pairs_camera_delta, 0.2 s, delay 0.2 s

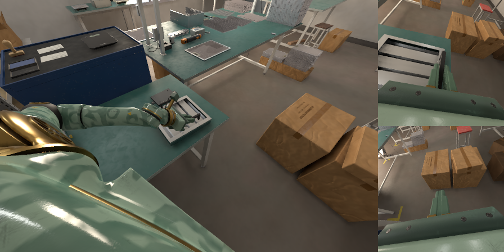R 531 138 331, 57 -11 82, 72 55 -43, 0. L 8 -32 620, 66 0 75, 58 63 -52, 11. Base. Head 35 52. Camera 575, 0 -62 -79

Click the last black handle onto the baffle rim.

R: position x=+0 y=+0 z=+0 grip=+1 | L: position x=+2 y=+14 z=+19 rotation rx=-0.2 ry=+0.1 rz=-0.2 grip=-11 | base forward=+0 left=+0 turn_left=+0.0
